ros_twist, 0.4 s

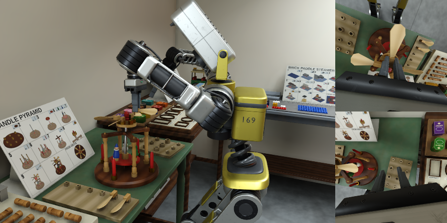R 366 -240 284, 47 7 -88, 15 -99 0, 33. L 364 16 283, -4 11 -99, 10 99 11, 13. Base. Camera -2 1178 642, 19 -94 -29, -98 -21 2

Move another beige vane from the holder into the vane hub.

right_twist: {linear: {x: 0.000, y: 0.000, z: 0.000}, angular: {x: 0.00, y: 0.00, z: 0.00}}
right_gripper: {position: 0.033}
left_twist: {linear: {x: 0.005, y: -0.025, z: -0.019}, angular: {x: 0.00, y: -0.06, z: 0.71}}
left_gripper: {position: 0.000}
cmd_vel: {linear: {x: 0.000, y: 0.000}, angular: {z: 0.000}}
